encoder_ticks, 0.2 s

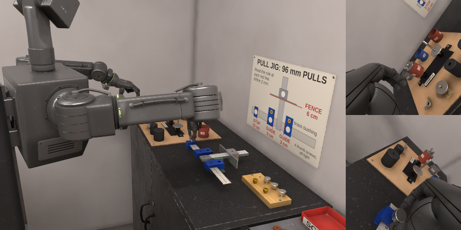R joints 94 23 -109 75 118 -41 -32, 586 -6 84, 0 0 -100, 31 95 0, 14, tips 14 20 105, 12 57 105, 5 38 59, -9 35 52, -18 34 48. L joints 100 90 -104 118 61 -37 18, 513 380 161, 32 12 -94, -90 36 -26, 53, tips 12 -6 104, 20 -72 105, 5 -72 106, -8 -34 56, -18 -33 50. Torso joints 768. Base. Camera -132 -866 561, 55 77 -33, 81 -58 2
3113,2304,810,2899,3386,1585,1678,14,14,20,105,12,57,105,5,38,59,-9,35,52,-18,34,48,3184,3068,863,3391,2744,1624,2253,53,12,-6,104,20,-72,105,5,-72,106,-8,-34,56,-18,-33,50,768,0,0,2048

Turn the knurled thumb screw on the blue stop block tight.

3113,2304,810,2898,3386,1585,1678,11,1,24,105,23,54,105,5,38,59,-9,35,52,-18,34,48,3184,3068,863,3391,2744,1624,2253,53,12,-6,104,20,-72,105,5,-72,106,-8,-34,56,-18,-33,50,768,0,0,2048
